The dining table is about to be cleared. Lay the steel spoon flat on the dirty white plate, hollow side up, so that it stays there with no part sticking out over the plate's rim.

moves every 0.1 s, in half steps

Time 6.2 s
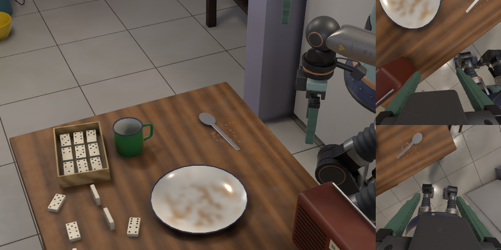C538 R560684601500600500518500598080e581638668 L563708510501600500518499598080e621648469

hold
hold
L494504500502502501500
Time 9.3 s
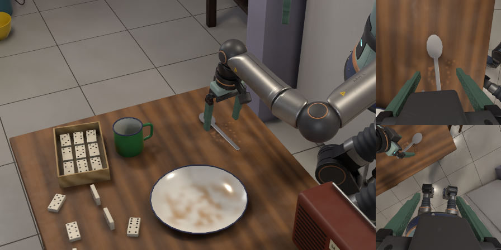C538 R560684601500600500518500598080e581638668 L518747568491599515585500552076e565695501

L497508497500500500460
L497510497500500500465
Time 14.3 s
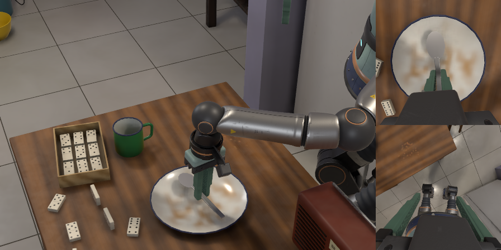C538 R560684601500600500518500598080e581638668 L503747499495600508586500552010e577687484

hold
L500504500
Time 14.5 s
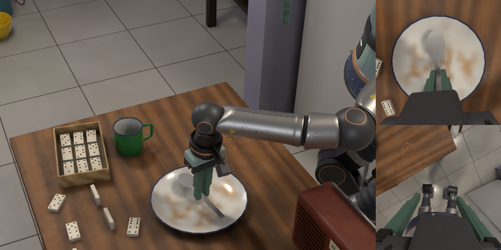C538 R560684601500600500518500598080e581638668 L503747499495600508586500552010e577687484

L499508502502500501500
L499512502
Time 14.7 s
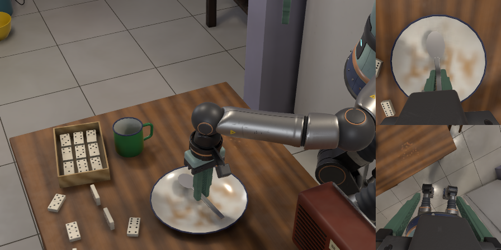C538 R560684601500600500518500598080e581638668 L503747499495600508586500552010e577687484

L499512502
L499512502
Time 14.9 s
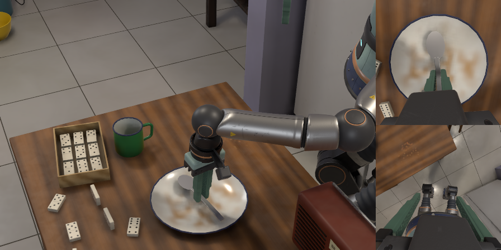C538 R560684601500600500518500598080e581638668 L503749499494599509586500552010e577688484

L499510502
L500510500
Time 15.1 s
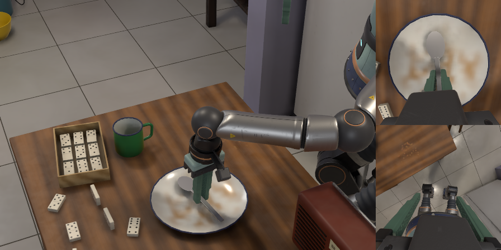C538 R560684601500600500518500598080e581638668 L503750499494599509586500552010e577688484

L500510500
L500512500
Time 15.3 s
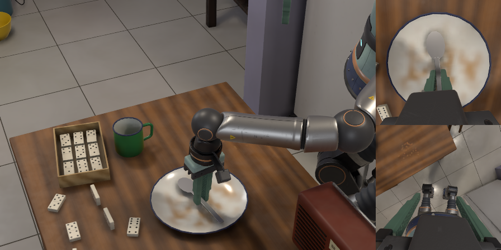C538 R560684601500600500518500598080e581638668 L503751499494599509586500552010e577688484

L500512500
L500500500
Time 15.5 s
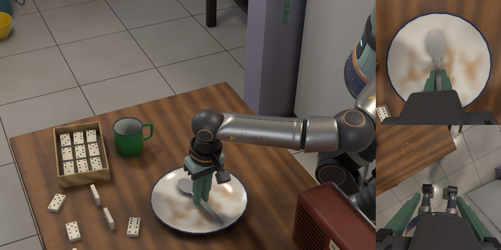C538 R560684601500600500518500598080e581638668 L503751499494599509586501552010e577689484

hold
hold
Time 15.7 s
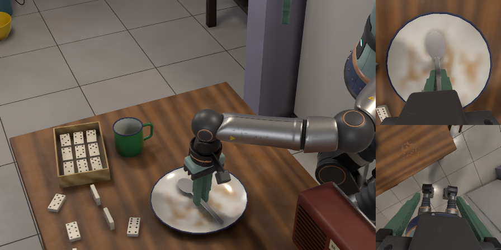C538 R560685601500600500518500598080e581638668 L503751499494599509586500552010e577688484

hold
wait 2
L500500500501500498514
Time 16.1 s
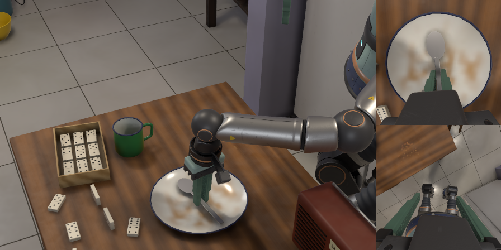C538 R560684601500600500518500598080e581638668 L503751499494599509586500552010e577688484

hold
hold
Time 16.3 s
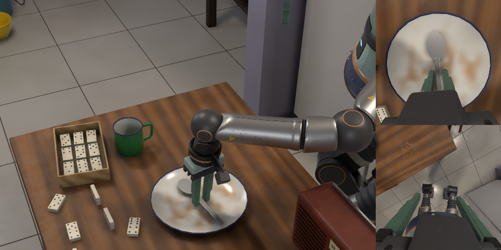C538 R560684601500600500518500598080e581638668 L503751499495599509586500552017e577689484

hold
L500498500500500500524
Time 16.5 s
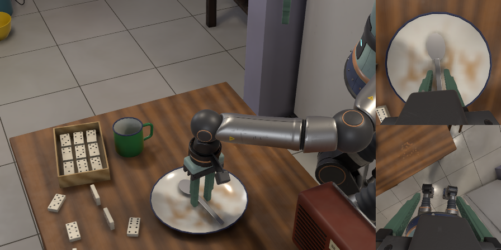C538 R560684601500600500518500598080e581638668 L503751499495599509586500552024e577689484

L502486501
L504470501500500500540
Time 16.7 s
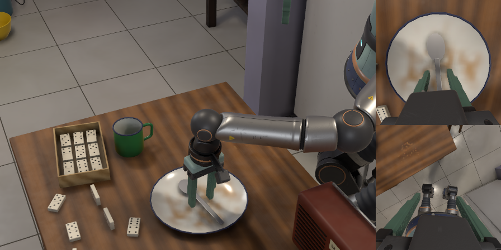C538 R560684601500600500518500598080e581638668 L503750499495599509586500552042e577688484

L513446503500500500538
L520430507
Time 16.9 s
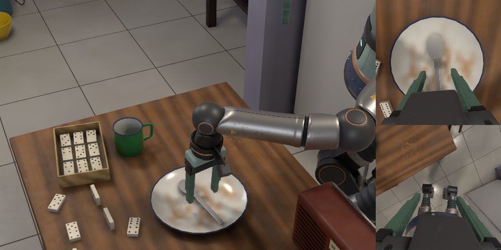C538 R560684601500600500518500598080e581638668 L504747499495599509586500552056e578686483

L533430510
L541438514500500500500
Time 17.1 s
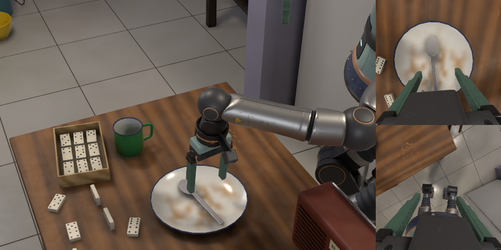C538 R560684601500600500518500598080e581638668 L507737501495599509586500552078e580684480

L537454513
L526474509
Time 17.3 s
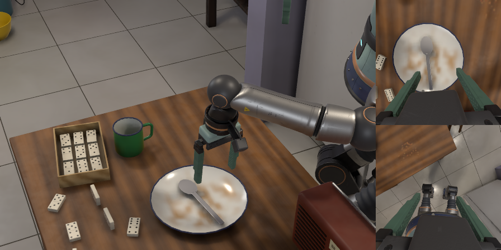C538 R560684601500600500518500598080e581638668 L512732502494599509586500552080e583682478

L515488504
hold
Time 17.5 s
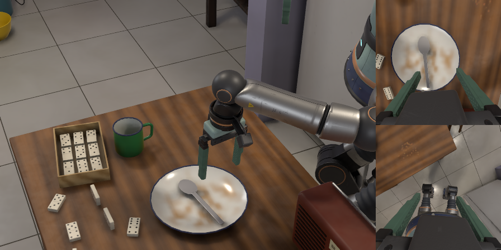C538 R560684601500600500518500598080e581638668 L514730503495599509586500552080e584681477

hold
hold
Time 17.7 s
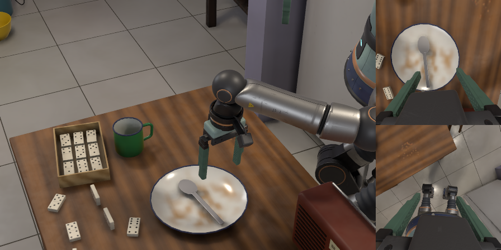C538 R560684601500600500518500598080e581638668 L514730503495599509586500552080e584681477

hold
hold
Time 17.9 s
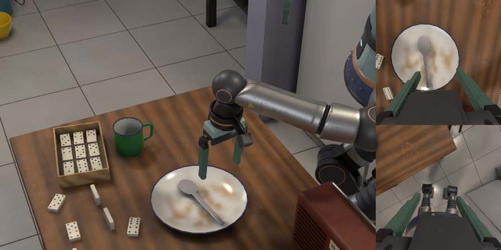C538 R560684601500600500518500598080e581638668 L513730503495599509586500552080e584681477

hold
hold
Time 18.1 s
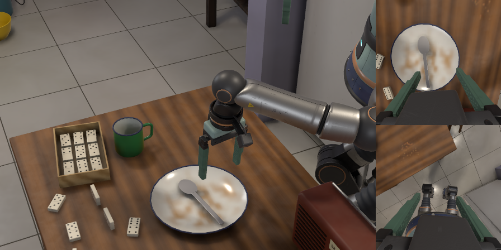C538 R560684601500600500518500598080e581638668 L513730503495599509586500552080e584681477

hold
hold
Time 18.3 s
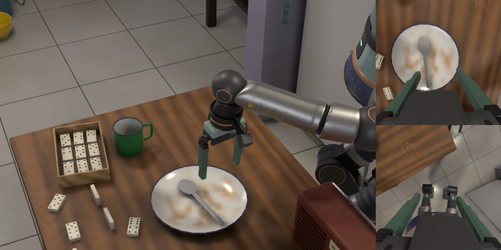C538 R560684601500600500518500598080e581638668 L513730503495599509586500552080e584681477

done
